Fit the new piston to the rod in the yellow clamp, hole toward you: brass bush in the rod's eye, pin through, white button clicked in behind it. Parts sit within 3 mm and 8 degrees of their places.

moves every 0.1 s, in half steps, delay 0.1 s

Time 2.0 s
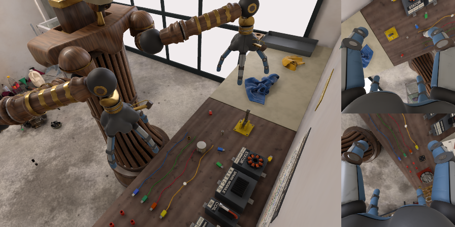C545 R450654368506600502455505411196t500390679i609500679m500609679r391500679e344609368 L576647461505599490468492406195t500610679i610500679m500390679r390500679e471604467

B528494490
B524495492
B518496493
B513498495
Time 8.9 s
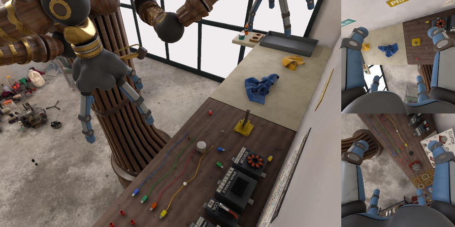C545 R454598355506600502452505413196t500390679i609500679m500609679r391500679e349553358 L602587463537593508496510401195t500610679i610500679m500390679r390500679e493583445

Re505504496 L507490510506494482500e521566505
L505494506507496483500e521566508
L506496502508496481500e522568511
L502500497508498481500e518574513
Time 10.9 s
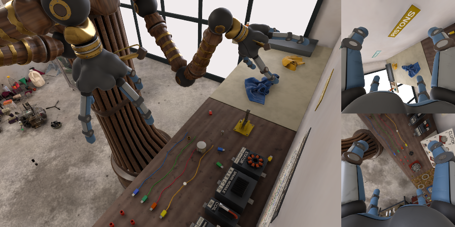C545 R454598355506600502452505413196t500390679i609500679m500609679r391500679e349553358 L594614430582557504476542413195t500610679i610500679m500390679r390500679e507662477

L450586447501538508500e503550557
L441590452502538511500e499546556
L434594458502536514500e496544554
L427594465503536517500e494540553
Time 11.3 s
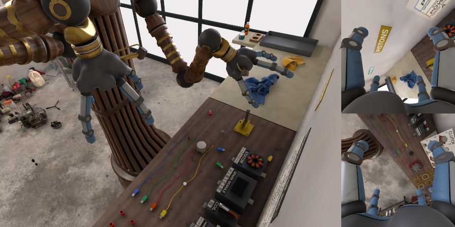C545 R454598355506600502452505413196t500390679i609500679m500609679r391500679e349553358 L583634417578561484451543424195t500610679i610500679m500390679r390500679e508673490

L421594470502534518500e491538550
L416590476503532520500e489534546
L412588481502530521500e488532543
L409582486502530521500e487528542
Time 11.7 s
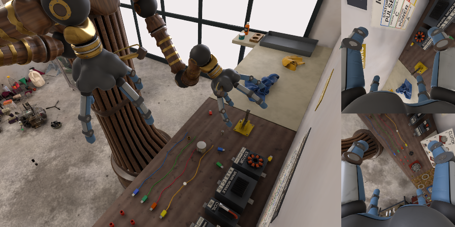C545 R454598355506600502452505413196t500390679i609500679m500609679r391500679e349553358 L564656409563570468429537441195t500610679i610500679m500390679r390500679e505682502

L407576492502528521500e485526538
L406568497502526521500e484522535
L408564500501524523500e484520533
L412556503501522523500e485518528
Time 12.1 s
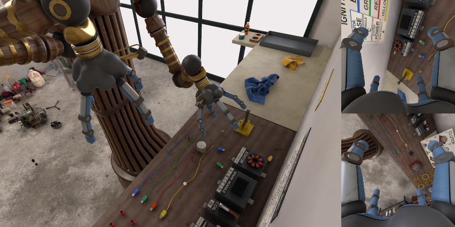C545 R454598355506600502452505413196t500390679i609500679m500609679r391500679e349553358 L543675406544579458413526458195t500610679i610500679m500390679r390500679e500689511

L417548506502520521500e487514525
L420540509502518518500e486512522
L426534511502516518500e486512519
L433528511501514516500e488510516
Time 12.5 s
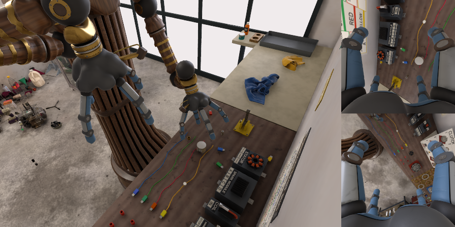C545 R454598355506600502452505413196t500390679i609500679m500609679r391500679e349553358 L523687406525585454405513472195t500610679i610500679m500390679r390500679e496694518

L440524511502514514500e491508513
L449520510501512513500e493506510
L457514508501508513500e493504510
L464510509500508510500e495502506
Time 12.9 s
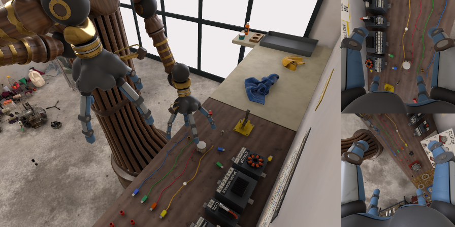C545 R454598355506600502452505413196t500390679i609500679m500609679r391500679e349553358 L508693408511587453402503482195t500610679i610500679m500390679r390500679e492696522

L473508507501506506500e498502503
L483506507500504503500e500502500
L489500505500502503500e503498500
hold
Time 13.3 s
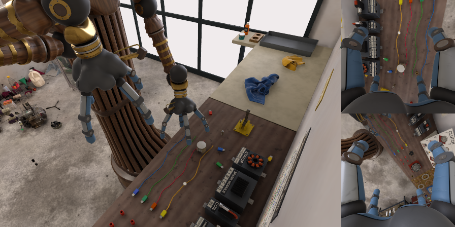C545 R454598355506600502452505413196t500390679i609500679m500609679r391500679e349553358 L502695409505588453401498486195t500610679i610500679m500390679r390500679e491697524

hold
hold
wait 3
L501498506
hold
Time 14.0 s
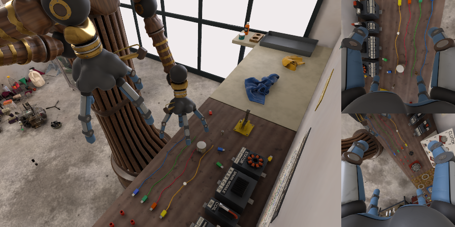C545 R454598355506600502452505413196t500390679i609500679m500609679r391500679e349553358 L501695409504588453401497487195t500610679i610500679m500390679r390500679e491697524

L499498504
hold
hold
R505510504497494500500t500502500i499500500m500499500r501500500 L502502504t500498500i498500500m500502500r502500500
R510526503494488501500t500507500i493500500m500493500r507500500 L505506506503500500500t500493500i493500500m500507500r507500500
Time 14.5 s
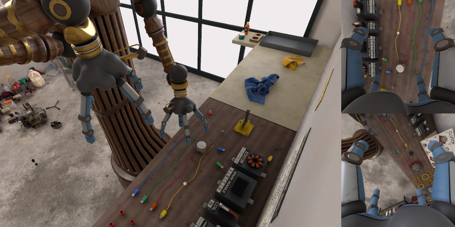C545 R454598355506600502452505412196t500390679i609500679m500609679r391500679e349553358 L501695409504588453401497487195t500610679i610500679m500390679r390500679e491697524

R519548504492480501500t500512500i488500500m500488500r512500500 L510514507507500500500t500488500i488500500m500512500r512500500
R529566504489472502500t500511500i489500500m500489500r511500500 L514520508509500501500t500489500i489500500m500511500r511500500
R532574503486468502500t500508500i489500500m500489500r511500500e530534479 L516524509510500503500t500492500i489500500m500511500r511500500
R534576505484468501500t500505500i489500500m500489500r511500500e530530482 L516522509512500501500t500495500i489500500m500511500r511500500
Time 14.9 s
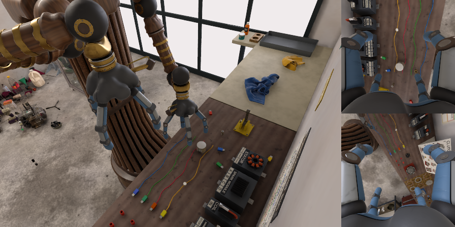C545 R459611355505600496468498405173t500404679i596500679m500596679r404500679e353559354 L504699410503591458401497486173t500596679i596500679m500404679r404500679e492697524

R533576506484466501500t500504500i489500500m500489500r511500500e530534482 L516522509510500500500t500495500i489500500m500511500r511500500
R531576505484466501500t500506500i489500500m500489500r511500500e530536482 L516522509510500500500t500494500i489500500m500511500r511500500
R531576505484468501500t500507500i489500500m500489500r511500500 L515524511512500501500t500493500i489500500m500511500r511500500
R532576503484466501500t500508500i489500500m500489500r511500500 L515524511512500501500t500492500i489500500m500511500r511500500
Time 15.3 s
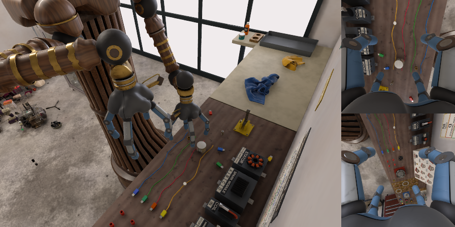C545 R467628354505599486494486401152t500411679i583500679m500583679r417500679e360565350 L508704412503594466401498486152t500589679i583500679m500417679r417500679e494696523

R532578503484466501500t500509500i489500500m500489500r511500500 L516524509510500500500t500491500i488500500m500511500r512500500
R532578503484468501500t500509500i489500500m500489500r511500500e529538487 L517524507509498501500t500491500i488500500m500512500r512500500
R531578505486466502500t500509500i488500500m500488500r512500500e528534488 L516522509510498503500t500491500i488500500m500512500r512500500
R529576504486466502500t500509500i488500500m500488500r512500500e531532491 L517522510512500501500t500491500i488500500m500512500r512500500
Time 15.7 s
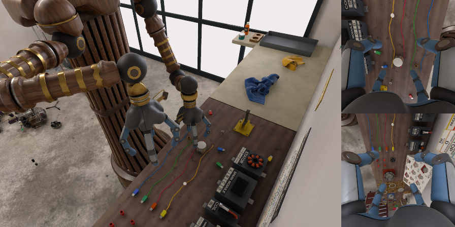C545 R474646354508597477520475405127t500422679i569500679m500569679r431500679e366574347 L511710414502596474401498485126t500578679i568500679m500432679r432500679e496695522

R532576503484466501500t500509500i488500500m500488500r512500500e531538491 L517524510510500500500t500491500i488500500m500512500r512500500
R532578503484468501500t500511500i487500500m500487500r513500500e527542490 L516524509510500500500t500489500i488500500m500512500r512500500
R529578504487468501500t500512500i488500500m500487500r513500500e527540493 L516524509512500501500t500488500i487500500m500513500r513500500
R530578502486466502500t500512500i494500500m500494500r506500500e529538494 L516524509512500501500t500488500i494500500m500506500r506500500
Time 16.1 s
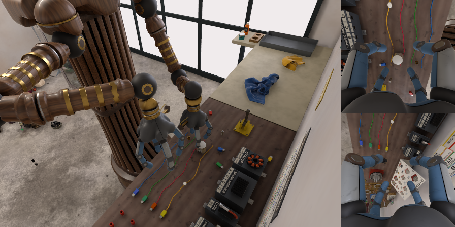C545 R482664354513594469544466417099t500435679i554500679m500554679r446500679e373581345 L515716415502598482401499485099t500565679i554500679m500446679r446500679e498694521

R532576501484466501500t500513500i495500500m500496500r504500500e531536495 L516524509510500500500t500487500i494500500m500506500r506500500
R530578502484466501500t500502499i497500499m500497499r503500499e530542497 L516524509510500500500t500487500
R530576502484466501500t500506498i488500497m500488497r512500497e531542498 L516522509510500503500t500495498i490500497m500511497r511500497
R530578502487468501500t500504500i499500500m500499500r501500500e528540498 L515524511510500503500t500498500i499500500m500501500r501500500e510492493
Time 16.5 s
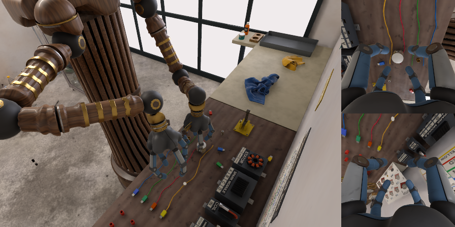C545 R489682353520591463565459435082t500446679i547500679m500547679r453500679e380589344 L519722417501600491401500485075t500548679i546500679m500454679r454500679e500692519

R530574502487468501500e530536499 L516520509510500500500t500498500e514486491
R526570502486470502500t500503501i505500501e529540501 L514522508510500500500r496500501
R520552500490478500500e523528502 L511516505507500500500
R513532499493486500500e510516500 L505510506
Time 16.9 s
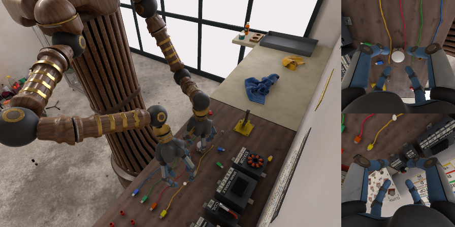C545 R496698353528587460578455456075t500452679i547500679m500546679r454500679e387597344 L522727419500600499401500485072t500546679i545500679m500455679r455500679e503690517

R505514504497492500500
L499498504500500500500
hold
hold
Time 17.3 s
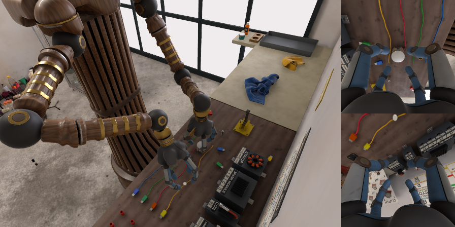C545 R497702353530587460580455461075t500453679i547500679m500547679r453500679e388600344 L522728419500600500401500485072t500546679i545500679m500454679r454500679e503690517

hold
hold
R499496504
hold
hold
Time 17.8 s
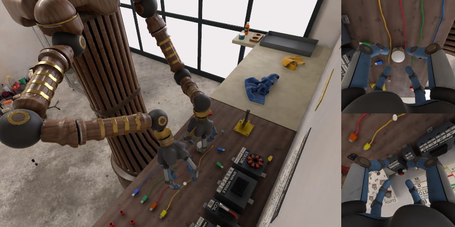C545 R497701353530587460580455461075t500453679i547500679m500547679r453500679e388600344 L522728419500600500401500485072t500546679i545500679m500454679r454500679e503690517

hold
Le512494497
Le528486503
L502498501e540482506
Le544478507
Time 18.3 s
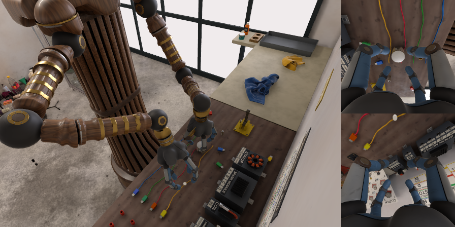C545 R497701353530587460580455461075t500453679i547500679m500547679r453500679e388599344 L522728419500600500401500485072t500546679i545500679m500454679r454500679e506689518

Le547476507
Le549474508
Le550472506
Le548470505
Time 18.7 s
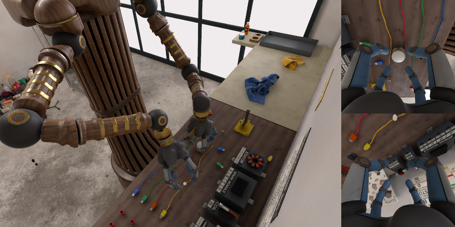C545 R497701353530587460580455461075t500453679i547500679m500547679r453500679e388599344 L523728419500600500401500485072t500546679i545500679m500454679r454500679e515685520

Le549466503
Le550464502
Le550460502
Le550456499
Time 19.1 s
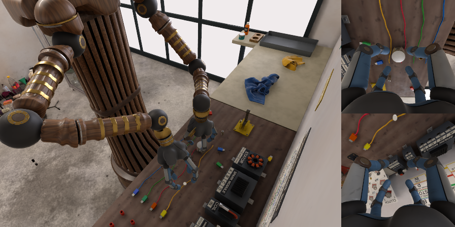C545 R497701353530587460580455461075t500453679i547500679m500547679r453500679e388599344 L522728419500600500401500485072t500546679i545500679m500454679r454500679e526678522

Le550454499
Le548452498
Le548448495
Le545446493
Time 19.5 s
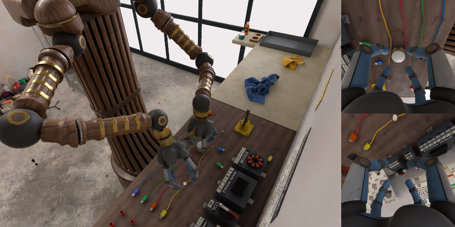C545 R497701353530587460580455461075t500453679i547500679m500547679r453500679e388599344 L523728419501600500401500485072t500546679i545500679m500454679r454500679e537668522

L499498504e533456492
Le516478494
hold
hold
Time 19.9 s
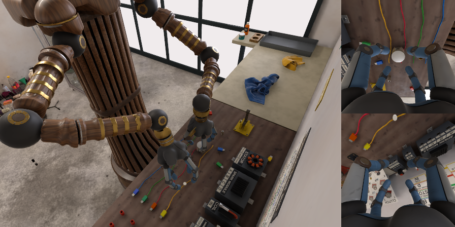C545 R497702353530587460580455461075t500453679i547500679m500547679r453500679e388599344 L522728419500600500401500485072t500546679i545500679m500454679r454500679e544660522

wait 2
L504514508500494500500
L509532514500488500500
L510550517500488500500
L508560516500488500500e485522511
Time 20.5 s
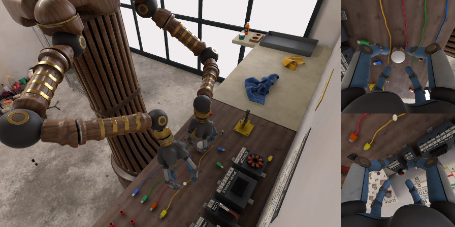C545 R497701353530587460580455461075t500453679i547500679m500547679r453500679e388599344 L524732420500600500402500481072t500546679i545500679m500454679r454500679e543662523

L505556511e486516505
L501546506e488514499
L499530504e492510497
L500514503
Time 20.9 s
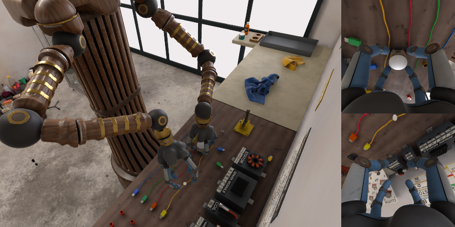C545 R497701353530587460580455461075t500453679i547500679m500547679r453500679e388599344 L525744422500600500403500476072t500546679i545500679m500454679r454500679e540666525

L500504503
hold
hold
Lt500497500i497500500m500503500r503500500
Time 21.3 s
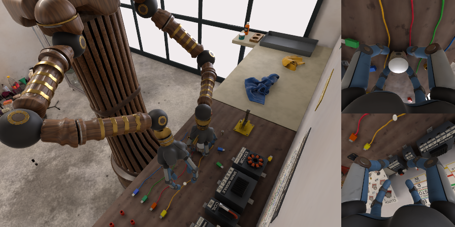C545 R497701353530587460580455461075t500453679i547500679m500547679r453500679e388599344 L525746422500600500403500476072t500546679i545500679m500454679r454500679e539667525

Lt500492500i491500500m500509500r508500500
Lt500488500i487500500m500513500r512500500
Lt500488500i487500500m500513500r512500500
Lt500498499i496500498m500504498r504500498
Lt500495497i491500495m500510495r509500496
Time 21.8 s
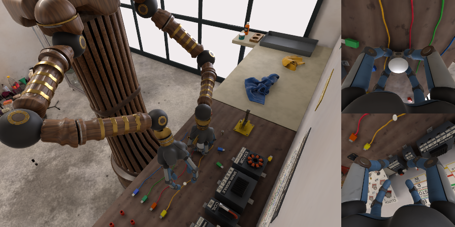C545 R497701353530587460580455461075t500453679i547500679m500547679r453500679e388599344 L525746422500600500403500476049t500534679i534500680m500465680r465500679e539667525

Lt500489494i484500491m500517491r517500492
Lt500486494i481500491m500519491r520500491
Li482500492m500518492
hold
Lt500488495
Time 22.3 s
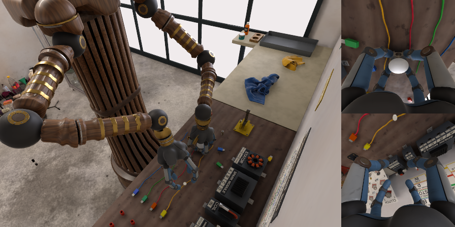C545 R497701353530587460580455461075t500453679i547500679m500547679r453500679e388599344 L525746422500600500403500476046t500533678i532500677m500467678r466500678e539667525

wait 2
Rt500506500i495500500m500494500r506500500 L499488502
Rt500512500i489500500m500488500r512500500 L500472503
Rt500513500i488500500m500487500r513500500 L502454504500502500500
Rt500511500i488500500m500488500r512500500 L505442506500506500500e520476497
Ri495500500m500494500r506500500 L516440512500514500500e526468502
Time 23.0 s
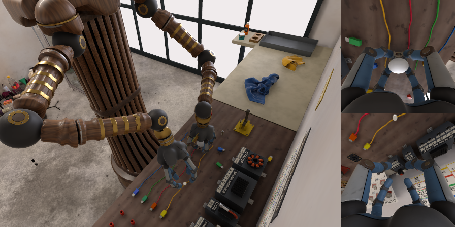C545 R497701353530587460580455461054t500464679i538500679m500537679r463500679e388599344 L525741422500600500403500476046t500533678i532500677m500467678r466500678e540666526

R499498504i495500500m500496500r504500500 L527446517500524500500e530466507
R501500516502500501500t500504498i495500498m500494498r506500498 L535452520500532500500e530464509
R503504530503500502500t500501500i497500500m500499500r501500500 L536456521502536501500e531462512
R506512556506500505500 L540456524502538501500e531460512
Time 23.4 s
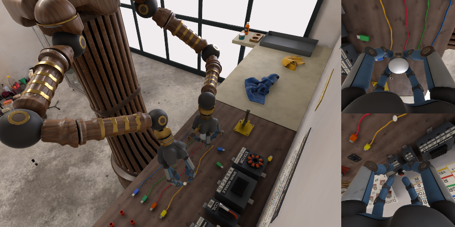C545 R497702354529587461580455461039t500471679i531500679m500529679r471500679e388600344 L530729425500600500400500493046t500533678i532500677m500467678r466500678e547659529

R510522579511500508500 L540456524500538500500e529460514
R514524594515500511500m500501500r499500500 L540456524500536500500e529460514
R513526598515500511500 L538458523503536500500e528458513
R512526600513500512500 L538456523503536500500
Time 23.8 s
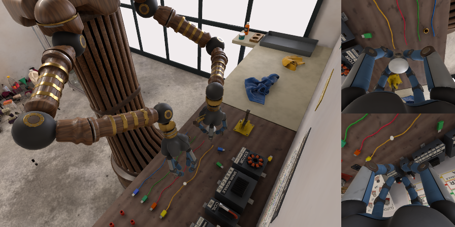C545 R499706369524591468583463457040t500471679i530500679m500530679r470500679e397604345 L539720430500600500403500523046t500533678i532500677m500467678r466500678e554650533

R512526600513500512500 L538456523500538500500
R512526600515500511500e566538521 L540456524500538500500
R512528600516500512500e565534522 L540456524500536500500
R512530600516500512500e566536525 L538456523502536501500
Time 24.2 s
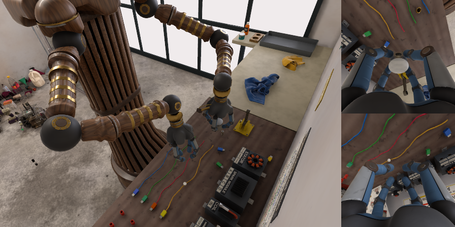C545 R502713391516596477585475454040t500471679i530500679m500530679r470500679e411612349 L548710434501600501413500550046t500533678i532500677m500467678r466500678e559641538

R511530597515500511500e561544529 L538458523502536501500
R513534595513500509500e558546532 L542458523501536498500
R512540593511500508500e557548537 L551460529501536498500
R509544593510498507500e554550539 L562466537502538501500t500487494i483500493m499518492r519501491
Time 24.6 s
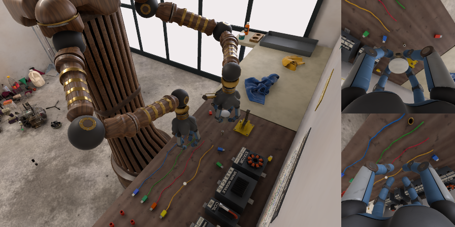C545 R505720413508599488587487452040t500471679i530500679m500530679r470500679e425621355 L557701439501600501431500572046t500533678i532500677m500467678r466500678e563633543

R509546590511500505500e550550541 L577470543500538500500
R510546586511500505500e546550543 L585472546500536500500
R509544580511500505500e541546542 L588476549501536498500
R506532561508500503500 L586476548501536498500
